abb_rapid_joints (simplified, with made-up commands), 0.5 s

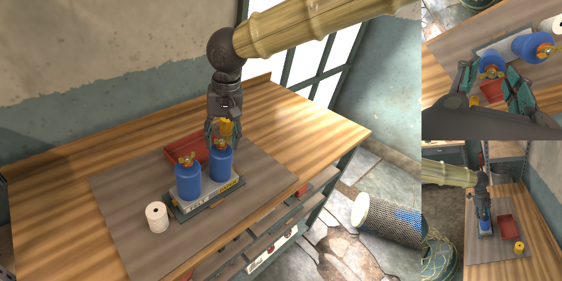R joints 151 4 35 99 -20 -60 65, 674 72 194, -1 1 -100, 40 92 0, 56. Torso joints 469. Camera 247 269 593, 71 -27 -65, -35 -94 1
MoveAbsJ [151.5,4.4,35.4,99.5,-20.3,-60.0,64.5], v10, fine, tool0;
g_MoveTo 55.8;
Set_torso [469.2];

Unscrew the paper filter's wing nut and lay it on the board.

MoveAbsJ [156.4,-3.5,26.8,99.6,-6.9,-57.3,95.7], v80, fine, tool0;
g_MoveTo 15.8;
